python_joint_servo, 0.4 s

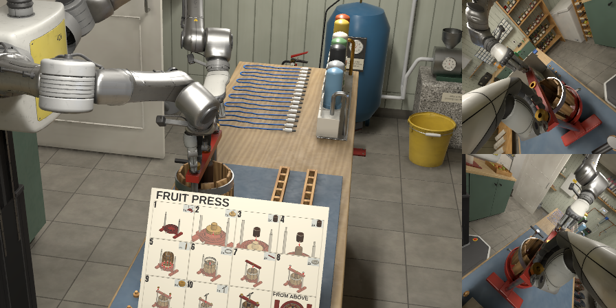R joints 92 65 -92 118 124 -43 -46, 537 -125 292, 0 0 -100, -17 99 0, 21, tips 16 33 134, 25 69 136, 6 70 136, -11 47 60. L joints 103 67 -110 129 99 -24 -21, 537 121 291, 14 2 -99, 0 100 2, 21, tips 15 -32 134, 26 -69 135, 6 -69 134, -11 -47 60. Torso joints 904. Base. Camera 897 -1660 1110, -15 88 -45, 98 18 2
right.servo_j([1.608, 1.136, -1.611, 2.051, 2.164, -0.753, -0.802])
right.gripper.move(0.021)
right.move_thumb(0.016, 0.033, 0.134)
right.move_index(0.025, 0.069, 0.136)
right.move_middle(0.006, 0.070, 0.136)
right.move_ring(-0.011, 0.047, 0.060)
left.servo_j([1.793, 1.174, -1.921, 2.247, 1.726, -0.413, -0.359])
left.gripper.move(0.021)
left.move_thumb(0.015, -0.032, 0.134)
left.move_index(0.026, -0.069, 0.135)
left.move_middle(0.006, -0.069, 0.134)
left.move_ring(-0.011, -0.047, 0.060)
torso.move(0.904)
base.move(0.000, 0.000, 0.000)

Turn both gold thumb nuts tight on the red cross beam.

right.servo_j([1.801, 1.181, -1.961, 2.243, 1.624, -0.380, 0.005])
right.gripper.move(0.006)
right.move_thumb(0.016, 0.046, 0.130)
right.move_index(0.025, 0.061, 0.133)
right.move_middle(0.006, 0.063, 0.133)
right.move_ring(-0.011, 0.046, 0.060)
left.servo_j([1.654, 1.101, -1.638, 2.060, 2.150, -0.807, -1.033])
left.gripper.move(0.006)
left.move_thumb(0.016, -0.054, 0.126)
left.move_index(0.024, -0.062, 0.132)
left.move_middle(0.006, -0.059, 0.131)
left.move_ring(-0.011, -0.046, 0.061)
